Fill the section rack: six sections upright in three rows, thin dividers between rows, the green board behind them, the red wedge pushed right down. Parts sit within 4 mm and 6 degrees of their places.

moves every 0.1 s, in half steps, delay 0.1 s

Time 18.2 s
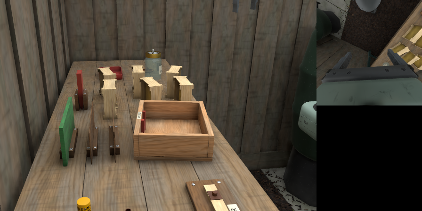C522 R584530563500600506425504434110e669481531

hold
R495490489502502504500
R485474474505504511500
R472458455508506517500
R462448440512506521460
R451452427512508523460
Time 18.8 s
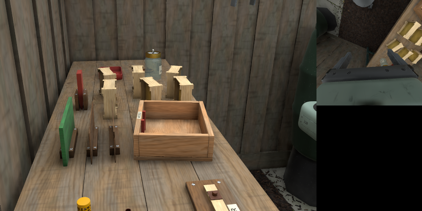C522 R579521554489599512422499437081e672478525

R442464422510508523479
R434482423506508519500
R427500424505508515500
R423520430503508512500
R424536436499508510500
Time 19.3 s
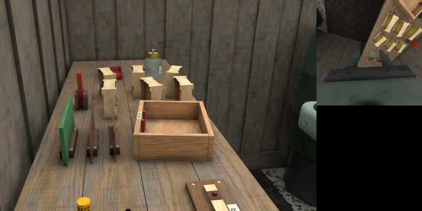C522 R560518533474595520418490443060e665472514

R429552444495508508500
R430564453493508507500
R437568463491508505500e442486462
R449566473490508503500
R458564478490510503500
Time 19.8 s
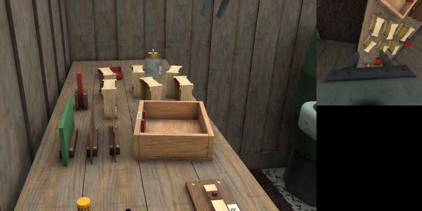C522 R542535521471594516415483451060e648467503

R462564482490510503500e455504511
R463566486488510503500e458516552
R465574490486512503500
R465586484484514500500
R465594484480518500500
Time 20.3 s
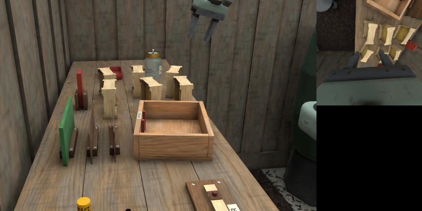C522 R533552517471595509411476462060e639470509

R469600489478520502500
R475592487479520504500
R481576490482518502500e461526530
R486554495486514501500e472518519
R494526497e487510511
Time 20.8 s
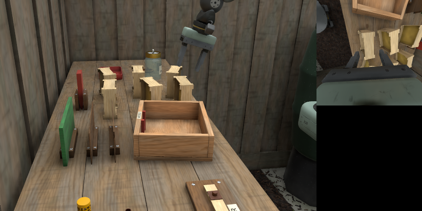C522 R526577514470595496406470484060e623480525

hold
hold
hold
R496516500
R490532499
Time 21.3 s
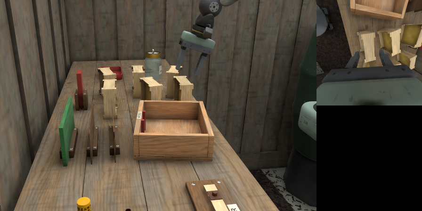C522 R525579514470595495406469485060e622481525

R486538497
R488536499500502502495
R492528499
R494518499500500500488
R496508500
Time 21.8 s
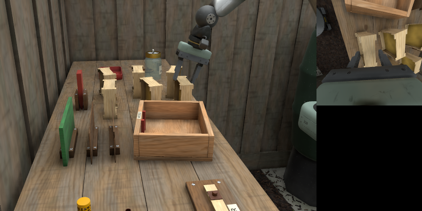C522 R522588514469595495406469485047e616484528

R498504500
hold
hold
R500500500500500500483
hold
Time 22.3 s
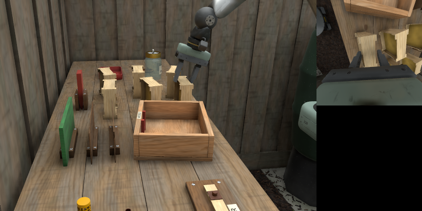C522 R522588514469595495406469485036e616484528

R500500500
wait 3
R500496500
R500482500e500480498
R500464500e500462498
R500454500e500454498
R500452500e502456500
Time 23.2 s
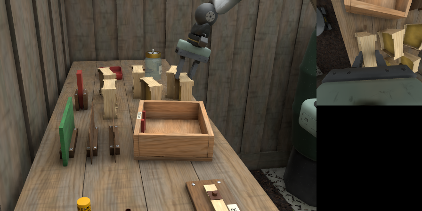C522 R522584514469595495406469485036e616480527

R500454500e502456500
R500466500e498460502
R500482500e496476502
R500496500e498492500
hold
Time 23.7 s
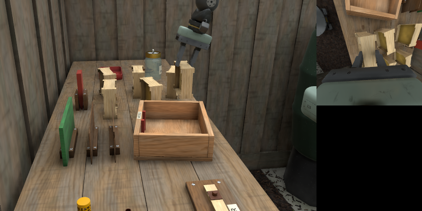C522 R522574514470595495406469485036e616470528

hold
hold
R515486488500502502500
R533474471500502504500
R551460457499502506500
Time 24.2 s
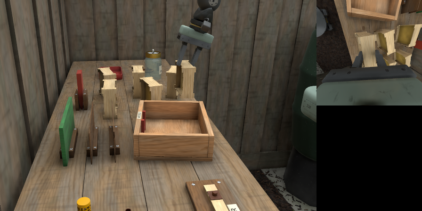C522 R526571511468595496406468486036e620467524

R560454448497502506500
R567450438498504504500
R565452436500504504500e573454417
R552462445500504504500e561464418
R539472454e547476432
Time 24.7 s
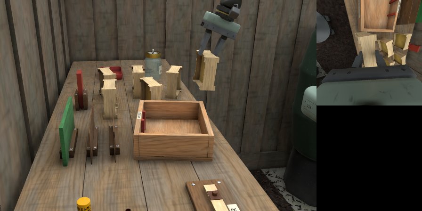C522 R542559495463593497408463490036e638454505

R533476457498502502500e542486460
R534474445498504502500e545494491
R536470427498506504500e544500503
R525476410500506502500e526496481
R506488400500506500500e495492451
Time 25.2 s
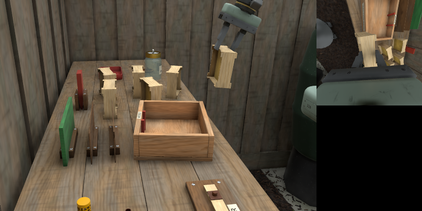C522 R550552478461592498408461495036e649452498

R482506400500506498500
R463520408498506496500
R448528416499506494500
R437534425501504494500
R430538435500504496500
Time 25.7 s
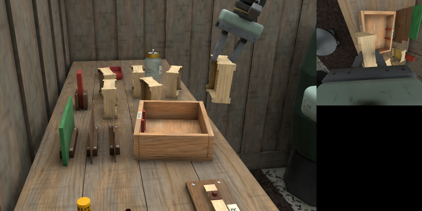C522 R540558454465594500406465500036e635453465

R430540442498504496500
R437538451499504494500
R448530460
R466518474500502498500
R487506491
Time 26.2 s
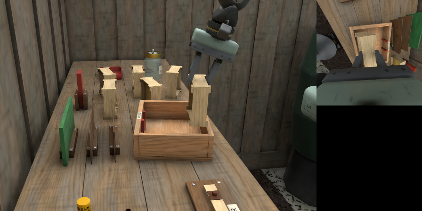C522 R524567441469595501405469503036e619462446

hold
R500498502
hold
hold
R502516500500498500500
R502534498
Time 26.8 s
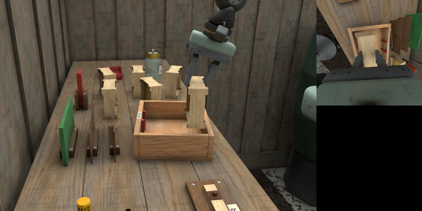C522 R524567441469595501405469503036e618463446

R500552498
R500560500
R500556498
R502544498
R504528496
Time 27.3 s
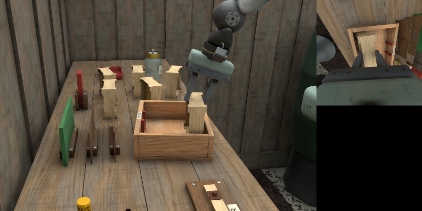C522 R524582441469595501405469502036e611467443

R506516497
R507506495
hold
R502500498
R502502498
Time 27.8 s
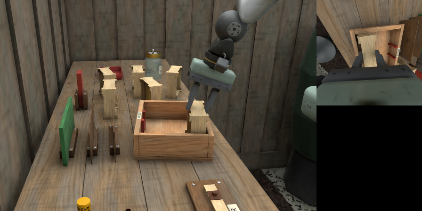C522 R525585440469595501405469502036e610468442

hold
R500504500
hold
hold
hold
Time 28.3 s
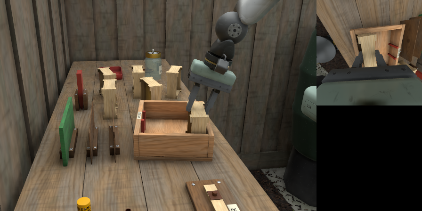C522 R525585440469595501405469502036e610468442

R500500500500500500510
R500500500500500500504
R502494500
R504486500
R508476501
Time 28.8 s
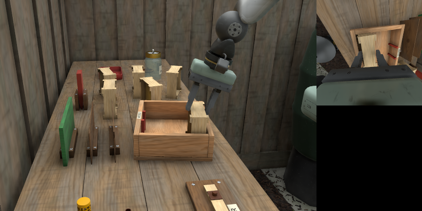C522 R526584440469595501405469502040e611467443

R512468499
R507464511500498500500
R497466528500496500500
R482476554502492500500
R468492575502488500500e476496538
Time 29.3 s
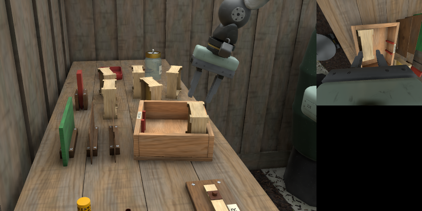C522 R526576446469595500405469499040e615463449

R459502588502488500520e461502542
R456504592502486502500e457504546
R459502590502486502500
R459504590502486502500
R456504592502486500500
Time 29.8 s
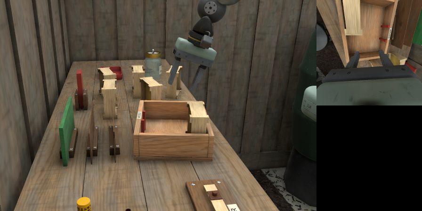C522 R515576471468595498406468486060e604464461

R456502592502486500500
R459502590502486502500
R459504590500486502500e461522548
R459504590500488502500
R459504588502488502500
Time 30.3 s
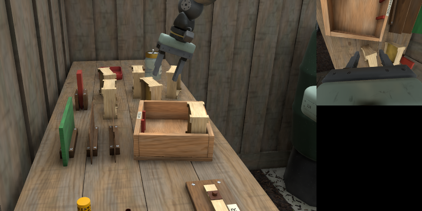C522 R503577496468595494409468473060e593470476

R464502579502488500500
R471502563502490500500
R482502538502494502500
R492500515
hold
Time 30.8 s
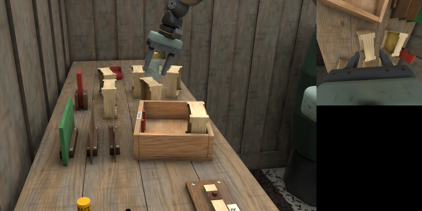C522 R497578510468594493412467466060e587474484

hold
R500500500
R498510500
R492526497
R488536497
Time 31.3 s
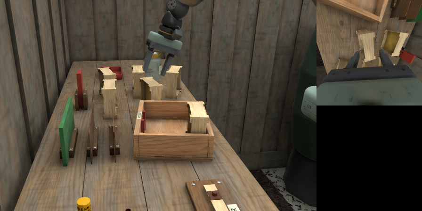C522 R496580510467594493412467466060e585476485

R486540497
R488534499500500500495
R492526499
R496514500500500500492
R498506500
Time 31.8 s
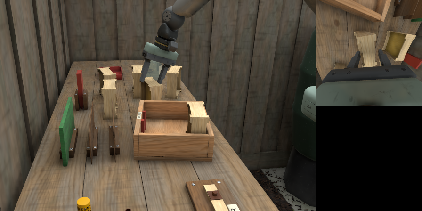C522 R493588510468594493412468466047e581480486

R498502500
hold
R500500500500500500483
hold
hold
